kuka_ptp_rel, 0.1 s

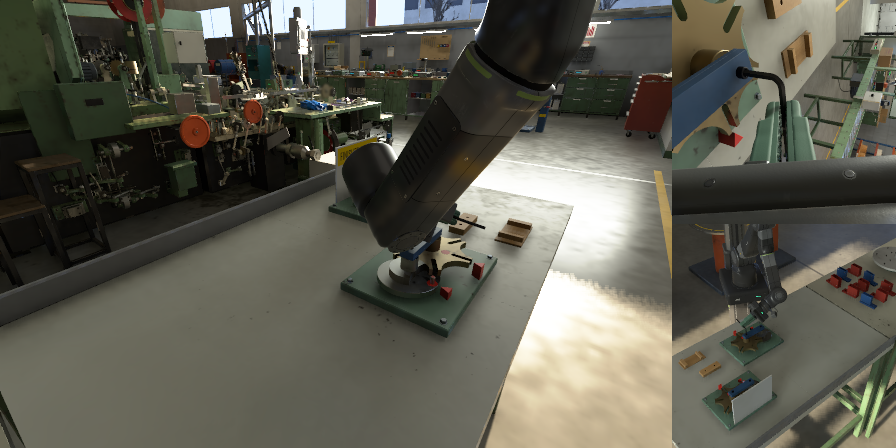R joints -11 46 103 -76 64 -127, 574 -118 124, 20 -85 -49, 13 -47 87, 4. Torso joints 476. Base. Camera 171 309 376, 81 -40 -43, -45 -89 -1

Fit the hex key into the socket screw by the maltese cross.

PTP_REL {A1 -0.39, A2 0.66, A3 -1.49, A4 2.10, A5 1.75, A6 -0.37}
GRIP(0.0)
